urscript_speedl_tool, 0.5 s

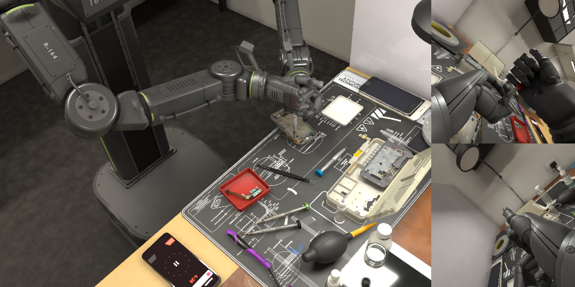R 153 604 680, 94 3 34, 34 0 -94, 0, tips 46 84 66, 19 39 47, 4 37 44, -10 35 39, -24 37 54. L 96 677 654, -57 0 -82, -82 0 57, 0, tips 15 -29 90, 16 -45 92, 5 -38 53, -8 -36 47, -18 -35 43. Base. Camera 763, -8 75 66, 99 11 0

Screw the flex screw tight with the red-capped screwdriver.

speedl(in_tool([0.000, 0.000, 0.000, 0.00, 0.00, 0.00]), a=5) # right
rq_move(255) # right
set_thumb([0.010, -0.005, 0.001]) # right
set_index([0.000, 0.004, 0.025]) # right
set_middle([0.000, 0.003, 0.033]) # right
set_ring([0.000, 0.002, 0.034]) # right
set_little([0.000, 0.003, 0.006]) # right
speedl(in_tool([0.000, 0.000, 0.000, 0.00, 0.00, 0.00]), a=5) # left
rq_move(255) # left
set_thumb([0.000, 0.000, 0.000]) # left
set_index([0.000, 0.000, 0.000]) # left
set_middle([0.000, 0.000, 0.000]) # left
set_ring([0.000, 0.000, 0.000]) # left
set_little([0.000, 0.000, 0.000]) # left
set_base([0.000, 0.000, 0.000])
